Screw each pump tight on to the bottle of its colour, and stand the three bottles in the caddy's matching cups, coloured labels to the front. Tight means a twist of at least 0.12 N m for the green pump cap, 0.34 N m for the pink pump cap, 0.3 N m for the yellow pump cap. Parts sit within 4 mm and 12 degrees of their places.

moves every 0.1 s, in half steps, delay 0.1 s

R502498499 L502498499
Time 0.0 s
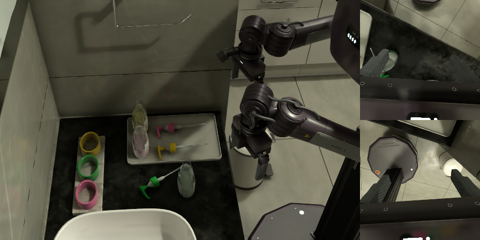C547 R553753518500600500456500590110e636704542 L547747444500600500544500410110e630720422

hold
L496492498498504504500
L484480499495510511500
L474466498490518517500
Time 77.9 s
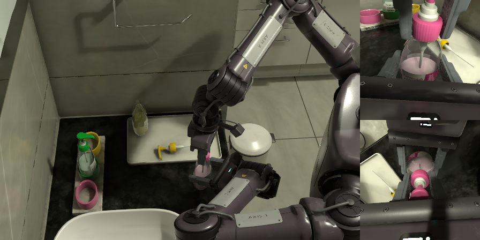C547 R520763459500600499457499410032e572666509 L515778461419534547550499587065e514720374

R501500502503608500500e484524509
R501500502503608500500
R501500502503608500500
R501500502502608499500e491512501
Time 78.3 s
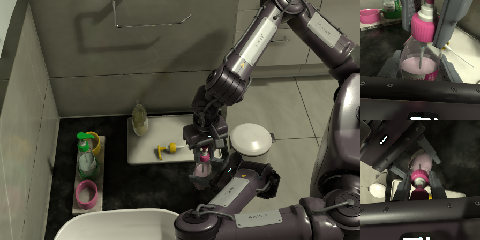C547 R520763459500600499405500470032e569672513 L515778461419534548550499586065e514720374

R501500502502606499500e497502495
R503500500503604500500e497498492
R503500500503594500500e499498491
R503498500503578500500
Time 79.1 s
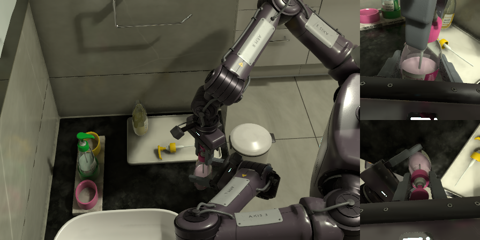C547 R520763459500600499445501583032e568673514 L516779461420535549551499586065e514718374

R501500502501526502500
R501500502501520502500
hold
hold
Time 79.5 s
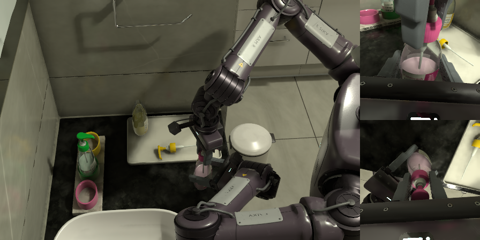C547 R520763459500600500461500592032e568674514 L516778461420534549552500586065e514718375

R503498500500504500519
hold
hold
hold
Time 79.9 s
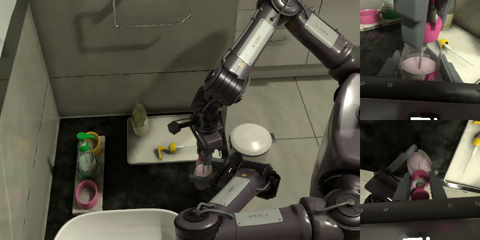C547 R520763459501600500462501592031e567674514 L516778461419534548551500586065e514719374

hold
R502500499
R502498499
R503486500
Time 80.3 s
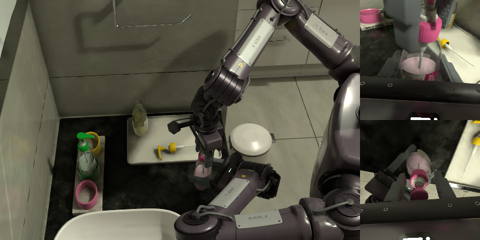C547 R520763459500600500463500593050e567674514 L515779461419534547550500587065e514720374

R503470500
R503444500e524462486
R503424500e536444478 L500498500
R501420504501502502500e536448478 L491496497500498500500
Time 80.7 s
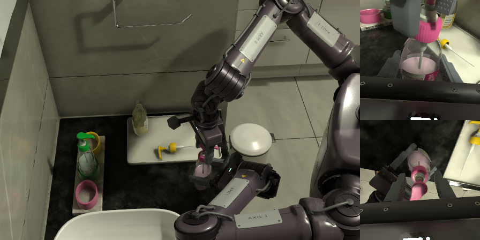C547 R520757459500600500463501593050e570670513 L515779461419534547550500587065e514720374

R496434512500504500500e532458480 L471494493500494500500
R485476527500506500500e516482491 L440492488500486500500
R473518545500510500500e496508508 L413488483500480500500
R465554558500514500500 L397488479500478500500
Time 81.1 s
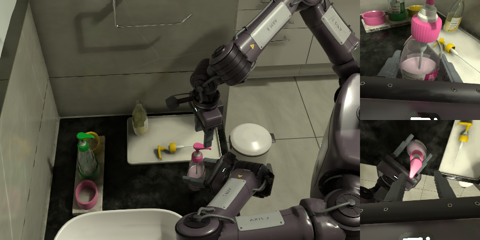C547 R518744462500600500465500594050e577661509 L508778460416534543545500589065e514719370

R462570565500518500500 L392484478501476502500
R464576567500518500500 L391482476501476502500
R464576567501518502500 L391484476500476500500
R465576566501516502500 L391484476498476501500
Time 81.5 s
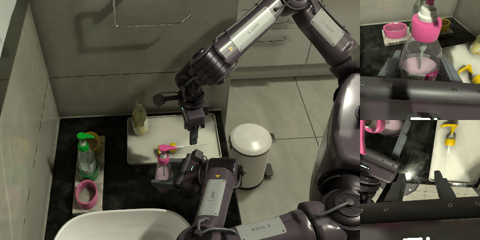C547 R509758475500600500477500597050e572669515 L484775455410534527529499596065e515719364

R466576563500516500500 L392486475498476501500
R466574560498516501500 L395486478501478502500
R470566555500514503500 L398488483501482502500
R479546539501510502500e480548509 L405492490500488500500
